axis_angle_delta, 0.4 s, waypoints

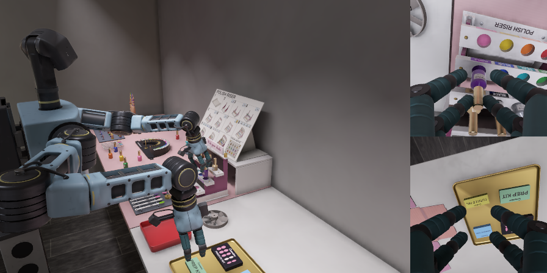R 264 -506 940, 12 -4 -99, 34 94 0, 28, tips 19 -22 131, 19 22 131, -19 22 131, -19 -22 131. L 579 -75 920, 26 3 -97, -7 100 1, 26, tips 18 21 131, 19 -21 131, -19 -13 132, -19 12 131. Base. Camera -46 -1023 1458, 53 78 -33, 82 -57 -1

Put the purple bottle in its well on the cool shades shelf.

right position: 0.0 0.1 0.0; rotation: 0.59 0.29 -0.75 0.8; thumb: 0.0 0.0 0.0; index: 0.0 0.0 0.0; middle: 0.0 0.0 0.1; ring: 0.0 0.1 0.0
left position: 0.2 -0.1 -0.2; rotation: -0.85 -0.53 0.00 0.6; gripper: 2.6; thumb: 0.0 0.0 0.0; index: 0.0 0.0 0.0; middle: 0.0 0.6 -0.2; ring: 0.0 -0.7 -0.3
base: 0.0 0.0 0.0
